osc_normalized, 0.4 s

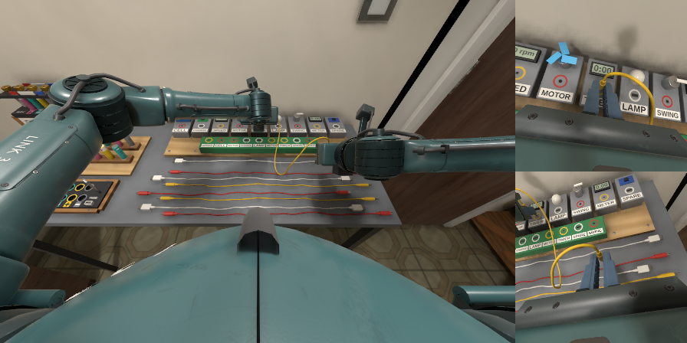R 448 -187 108, 72 0 -70, 0 -100 -1, 9. L 640 -4 70, 71 -1 -70, -1 -100 0, 8. Base. Head 0 52. Camera 104 0 464, 62 0 -79, 0 -100 0

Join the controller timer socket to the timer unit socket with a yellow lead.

[0.000, 0.000, 0.000, 0.000, 0.000, 0.000, 1.00, -0.007, -0.003, -0.107, -0.001, 0.006, 0.000, 1.00, 0.000, 0.000, 0.000, 0.000, 0.000]
